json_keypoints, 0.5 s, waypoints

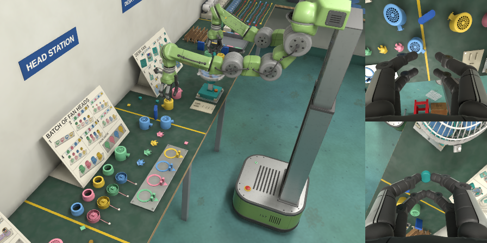R 566 -217 217, 0 0 -100, 79 61 0, 13, tips 19 -15 146, 18 15 146, -18 5 145, -18 -5 145. L 637 296 188, 0 0 -100, -14 -99 0, 30, tips 18 23 146, 18 -23 147, -18 -23 147, -18 23 146. Base. Camera 45 1595 1197, 28 -72 -64, -92 -39 3
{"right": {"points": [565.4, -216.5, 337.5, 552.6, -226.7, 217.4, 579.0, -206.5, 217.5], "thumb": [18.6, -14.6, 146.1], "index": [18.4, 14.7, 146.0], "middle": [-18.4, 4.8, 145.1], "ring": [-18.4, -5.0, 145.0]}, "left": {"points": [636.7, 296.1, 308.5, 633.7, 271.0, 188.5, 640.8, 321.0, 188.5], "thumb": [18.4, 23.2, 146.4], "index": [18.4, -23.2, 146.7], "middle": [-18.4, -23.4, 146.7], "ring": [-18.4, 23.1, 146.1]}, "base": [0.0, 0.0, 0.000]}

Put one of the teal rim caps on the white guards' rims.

{"right": {"points": [568.6, -213.4, 353.7, 560.9, -219.7, 233.7, 576.8, -207.5, 233.7], "thumb": [18.6, 7.3, 135.6], "index": [18.4, -17.1, 129.1], "middle": [-18.4, -22.4, 127.9], "ring": [-18.4, 22.2, 127.8]}, "left": {"points": [638.1, 296.1, 307.6, 634.8, 271.0, 187.7, 641.9, 320.9, 187.6], "thumb": [18.4, 23.1, 146.0], "index": [18.4, -23.5, 146.0], "middle": [-18.4, -23.1, 146.3], "ring": [-18.4, 23.4, 146.2]}, "base": [-0.3, 0.2, 0.000]}
